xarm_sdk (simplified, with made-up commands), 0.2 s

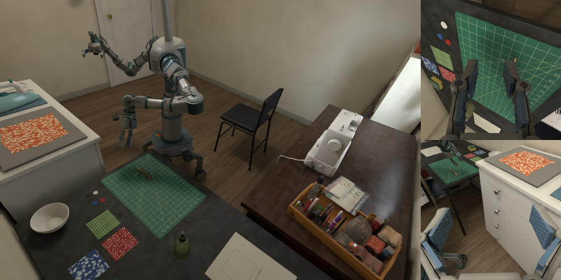R 489 -153 319, 16 96 -21, 99 -17 0, 96. L 378 543 104, 27 44 -86, -74 -47 -48, 34. Base. Camera 370 1497 864, -35 -71 -62, -92 37 10
right.set_servo_cartesian([488.9, -152.7, 318.5, 179.7, -77.8, 80.7])
right.set_gripper_position(850)
left.set_servo_cartesian([378.2, 543.3, 104.5, -151.0, 11.7, -51.4])
left.set_gripper_position(300)
base.move(0.0, 0.0, 0.0)

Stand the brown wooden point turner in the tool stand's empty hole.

right.set_servo_cartesian([488.9, -152.8, 318.5, 179.5, -77.9, 80.9])
left.set_servo_cartesian([371.0, 555.6, 86.2, -155.3, 19.9, -49.8])
left.set_gripper_position(295)
